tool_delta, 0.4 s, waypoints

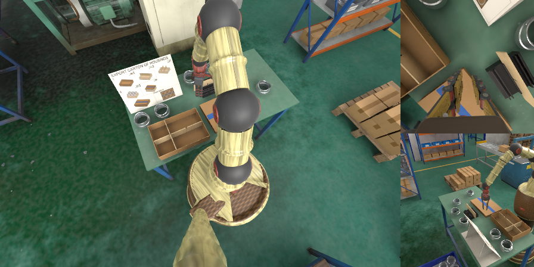R -4 862 663, -1 100 -1, 14 1 99, 22. Base. Camera 1020, 0 92 39, 100 0 0

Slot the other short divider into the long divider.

R441644505500500449500
